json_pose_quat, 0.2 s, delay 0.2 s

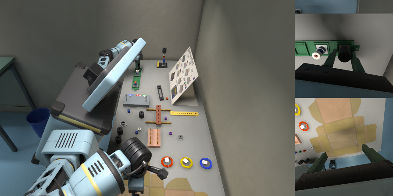R 341 -364 277, 0 0 -100, 0 -100 0, 110. L 244 817 51, 0 0 -100, 24 97 0, 44. Base. Camera 388 -695 983, -3 76 -65, 100 4 0
{"right": {"position": [0.341, -0.364, 0.277], "rotation": [0.000, 1.000, 0.000, 0.000], "gripper": 0.110}, "left": {"position": [0.244, 0.817, 0.051], "rotation": [0.002, -0.120, -0.993, -0.002], "gripper": 0.044}, "base": [0.000, 0.000, 0.000]}

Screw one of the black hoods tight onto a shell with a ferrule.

{"right": {"position": [0.341, -0.364, 0.278]}, "left": {"position": [0.243, 0.816, 0.051], "rotation": [0.000, 0.149, -0.989, -0.002], "gripper": 0.032}}
